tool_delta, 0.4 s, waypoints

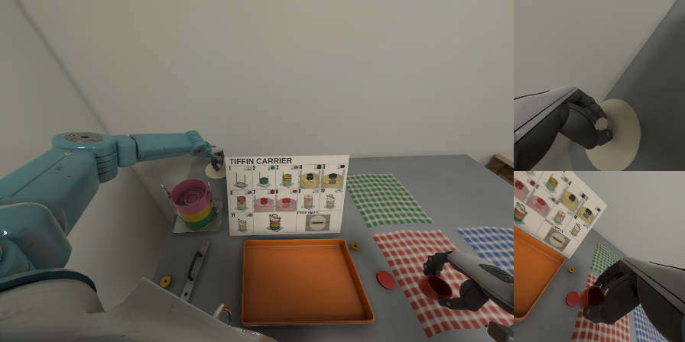R 386 428 95, 0 100 0, 22 0 97, 37, tips 15 17 124, 21 69 125, 4 69 125. L -179 538 590, -1 100 0, -23 0 -97, 20, tips 16 -28 124, 21 -63 125, 4 -63 125. Base. Head 22 44. Camera 630, 0 70 72, 100 0 0

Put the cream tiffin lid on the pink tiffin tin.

R500500500500500500486t501516497i499491498m501494498 L497501424500500500486t501485496i499509498m500506498 B500500500
